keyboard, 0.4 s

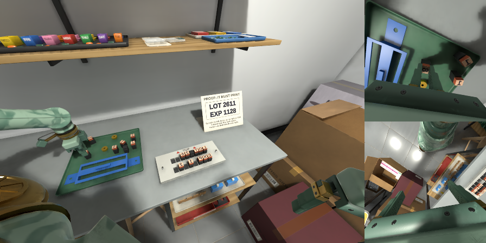R 287 286 50, 0 100 -1, -90 0 43, 110. L -475 494 357, -1 100 0, -49 -1 87, 17. Base. Head 26 40. Camera 1343, 0 64 76, 100 0 0

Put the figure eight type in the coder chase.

L> d6 r46 s1 x17
